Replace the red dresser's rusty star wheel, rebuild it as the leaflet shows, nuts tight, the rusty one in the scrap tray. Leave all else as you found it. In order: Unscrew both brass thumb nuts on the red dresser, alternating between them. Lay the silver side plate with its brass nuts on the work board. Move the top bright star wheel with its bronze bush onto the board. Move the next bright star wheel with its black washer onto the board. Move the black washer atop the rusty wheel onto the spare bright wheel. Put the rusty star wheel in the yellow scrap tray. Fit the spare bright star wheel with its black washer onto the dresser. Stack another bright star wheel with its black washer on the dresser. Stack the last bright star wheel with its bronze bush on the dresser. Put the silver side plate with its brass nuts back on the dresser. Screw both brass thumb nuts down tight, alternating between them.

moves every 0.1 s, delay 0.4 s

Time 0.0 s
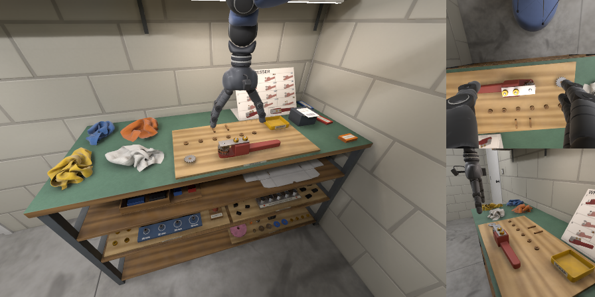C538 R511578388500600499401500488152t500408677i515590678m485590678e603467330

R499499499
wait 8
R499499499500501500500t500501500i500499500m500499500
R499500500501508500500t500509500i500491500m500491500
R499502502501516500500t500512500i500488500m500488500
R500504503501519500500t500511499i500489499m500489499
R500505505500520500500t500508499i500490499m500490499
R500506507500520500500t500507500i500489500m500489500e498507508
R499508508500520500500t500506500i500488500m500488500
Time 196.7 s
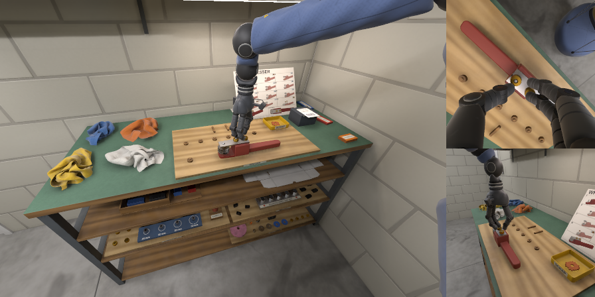C538 R517606409500600500462500408022t500477677i515522678m485521678e602485346

R493498496500448500500e487488496
R493498496501448500500e487488495
R494499497501448500500e487489495
R496498497500449499500e487488495
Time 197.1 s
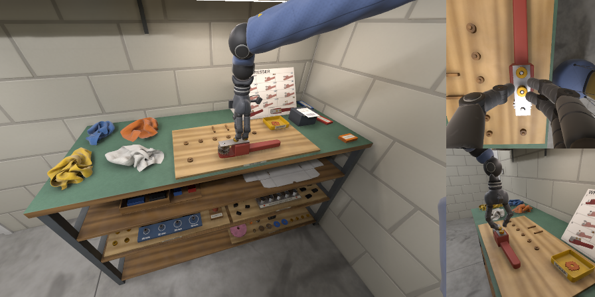C538 R515606409500600500528500404022t500477677i515522678m485521678e598480345

R496498497500448499500e487488494
R496498497500448500500e487488493
R498498498500448500500e488488493
R499499498500448500500
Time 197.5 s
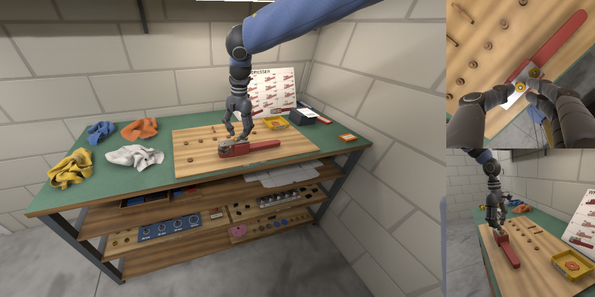C538 R512606408500600500591500459022t500477677i515522678m485521678e591472341

R500502498500448500500
R500504498500449500500e485490494
R500505498500450500500e484491495
R500504498500454500500t500503500i500497500m500497500e492497499
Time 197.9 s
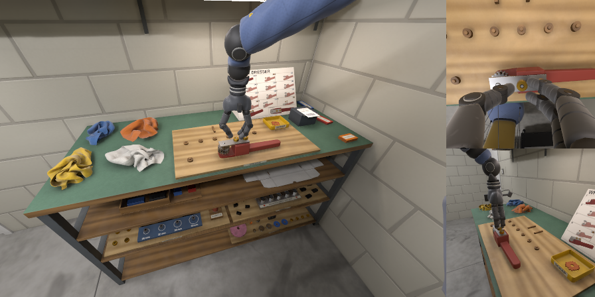C538 R511605407500600500597500525022t500477677i515522678m485521678e586468338

R500503498500468500500t500505500i500494500m500495500e502505504
R501501499t500505500m500495500e507509507
R500500499501498500500t500505500i500494500m500499500e506507506
R499499499t500501499i500499499m500499499e502504504
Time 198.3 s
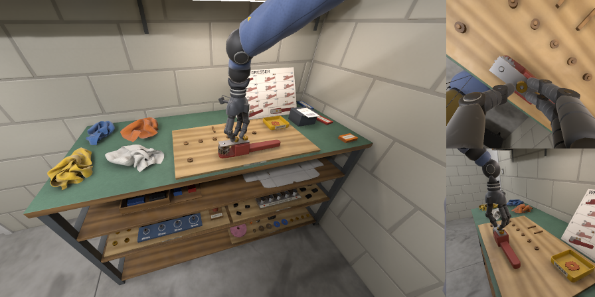C538 R511608406500600500553500585022t500477677i515522678m485521678e580463335

Rt500505498i500497499m500497499e500503503
Rt500508496i500494497m500493497
Rt500510496i500492497m500492497
Rm500493498
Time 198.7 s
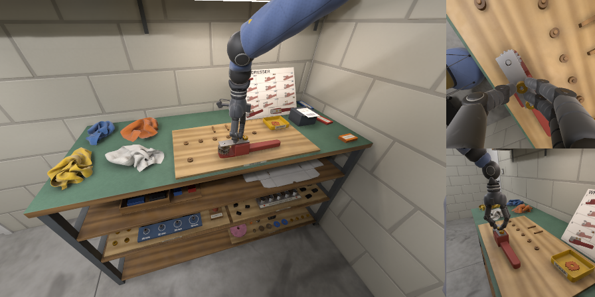C538 R512609406500600500527500596014t500481677i515517679m485518678e582464336

Rt500506498i500495498m500496499
Rt500504499i500497499m500498500
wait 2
R498499499500521500500e522524517
R498499499500542500500e531534523
R500501500499551501500m500495498
R499501499499553500500m500494498
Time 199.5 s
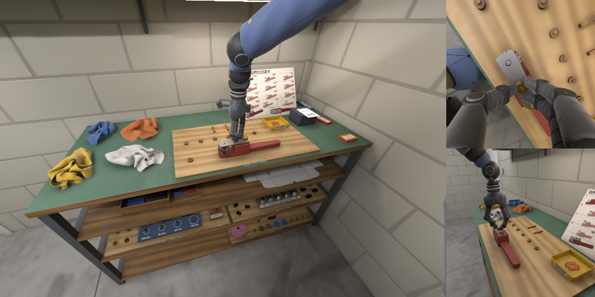C538 R512609406500600500527500596012t500482676i515516678m485516678e582464336

R499501499500552500500m500495498
R499501499500552500500m500496499e508516510
R499501499500552500500
R499501499500551500500t500503499
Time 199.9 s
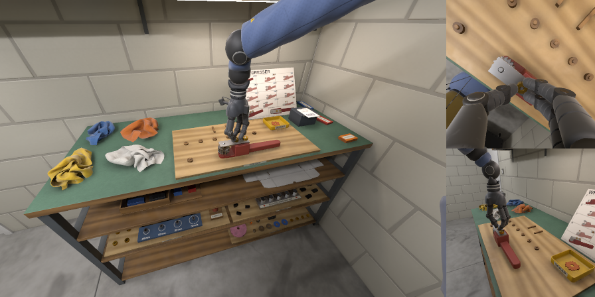C538 R511608407499600500568500573009t500483676i515513677m485517678e590473342

R500501499500552500500
R500501499500552500500e507517509
R500501499500553500500
R500501499500552500500e507516508
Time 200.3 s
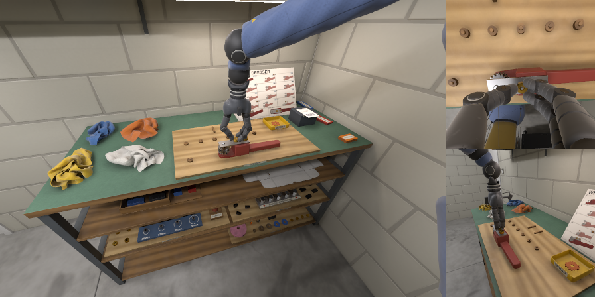C538 R511609407500600500600500496009t500484676i515514677m485516678e596481346

R500501499500551501500
R500501499500551501500e507516508
R500501499499550500500
R500501499499549500500
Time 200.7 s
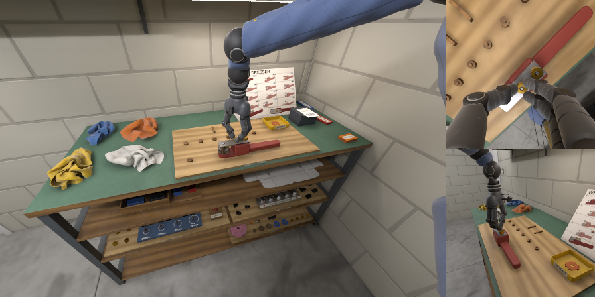C538 R511608408500600501576500435009t500484676i515514677m485516678e598485348

R500501498500549500500e506514506
R500501498500550500500
R500501498500550500500
R500501499500550500500e506514505
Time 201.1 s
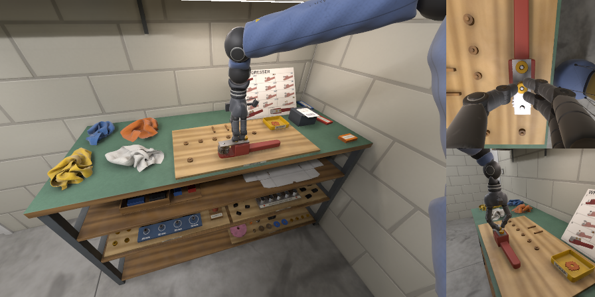C538 R512608408500600500503500400009t500484676i515514677m485516678e602493352

R500501498500550500500
R500501498500549500500e505513505
R500501498500550500500
R500501498501550500500e504512505
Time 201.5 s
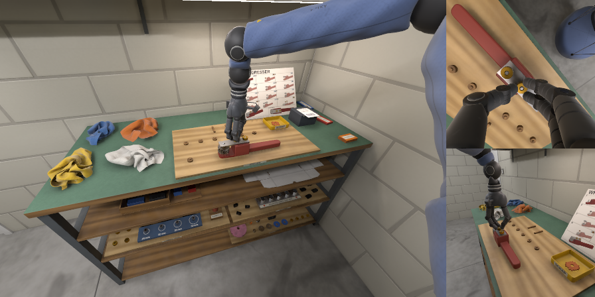C538 R512608408500600500443500418009t500483676i515513677m485515678e604496353

R499501498501550500500
R499502498500550500500e503512505
R499502498500549501500e502508503
R499501498500548500500e499497499
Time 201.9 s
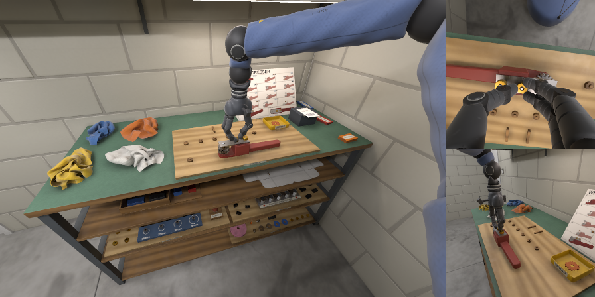C538 R512608407500600500403500476009t500484676i515514677m485516678e606500355

R499501498500546500500e499497499
R499501498500546500500
R499501498500548500500e503511504
R499501499500544500500t500502499i500499500m500498499
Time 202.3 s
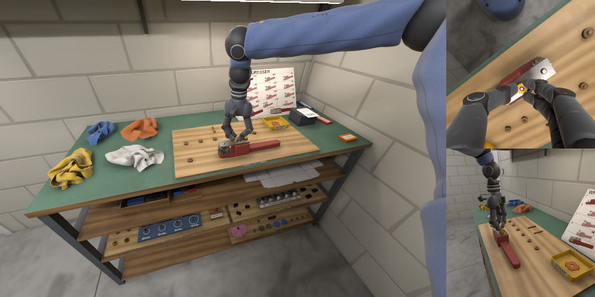C538 R512609407500600500412500547008t500484676i515513677m485515678e607504356

R500499499500526500500t500501500i500499500m500499500e500500500
R500497499500503500500t500499500i500501500m500501500e498487495
R501495499500480500500t500497500i500503500m500503500e496481492
R501494499500465500500t500496500i500504500m500504500e497485493
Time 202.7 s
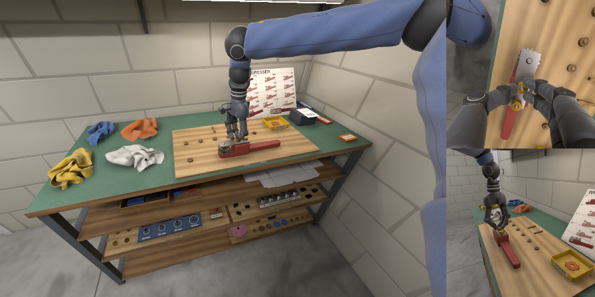C538 R512608406500600500462500592008t500484676i515514677m485516678e607504356

R501494499500457500500t500496500i500505500m500505500e497489495
R500495499500454500500e497490496
R500495500500452499500t500498500i500503500e496490496
R501496500501452499500t500498501i500502501e496491496
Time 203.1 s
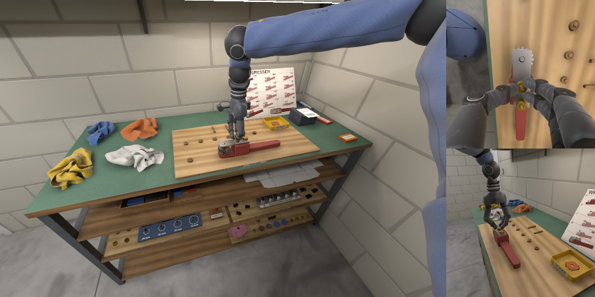C538 R512608406500600500464500593012t500482676i515515677m485517678e605498353

R501497501500452500500i500502501e497492496
R503498501500452500500
R503499501500452500500e497491496
R504499501500452499500
